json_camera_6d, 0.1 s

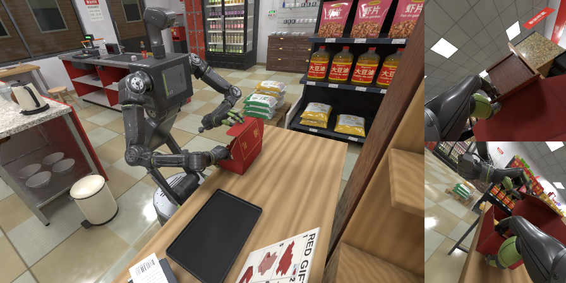R 51 94 985, 35 54 77, 51 -79 33, 45, tips 15 16 124, 24 77 125, 6 76 126, -10 41 66, -21 39 59. L 137 -87 981, 80 46 -39, -13 76 64, 6, tips 15 -40 123, 25 -61 127, 7 -61 126, -9 -41 58, -21 -40 53. Base. Camera 1477, -7 -83 -56
{"right": {"position": [0.051, 0.094, 0.985], "rotation": [-0.786, -0.278, 0.551, 0.512, -0.793, 0.331], "gripper": 0.045, "thumb": [0.015, 0.016, 0.124], "index": [0.024, 0.077, 0.125], "middle": [0.006, 0.076, 0.126], "ring": [-0.010, 0.041, 0.066], "little": [-0.021, 0.039, 0.059]}, "left": {"position": [0.137, -0.087, 0.981], "rotation": [-0.587, 0.463, -0.664, -0.125, 0.758, 0.640], "gripper": 0.006, "thumb": [0.015, -0.040, 0.123], "index": [0.025, -0.061, 0.127], "middle": [0.007, -0.061, 0.126], "ring": [-0.009, -0.041, 0.058], "little": [-0.021, -0.040, 0.053]}, "base": [0.000, 0.000, 0.000]}

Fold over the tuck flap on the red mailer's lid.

{"right": {"position": [0.050, 0.100, 0.989], "rotation": [-0.788, -0.292, 0.541, 0.521, -0.786, 0.334], "gripper": 0.039, "thumb": [0.015, 0.024, 0.123], "index": [0.023, 0.072, 0.125], "middle": [0.006, 0.071, 0.125], "ring": [-0.010, 0.040, 0.065], "little": [-0.021, 0.039, 0.059]}, "left": {"position": [0.140, -0.081, 0.990], "rotation": [-0.577, 0.474, -0.665, -0.171, 0.726, 0.666], "gripper": 0.036, "thumb": [0.015, -0.022, 0.124], "index": [0.025, -0.075, 0.124], "middle": [0.006, -0.079, 0.124], "ring": [-0.009, -0.041, 0.061], "little": [-0.021, -0.040, 0.055]}, "base": [0.000, 0.000, 0.000]}
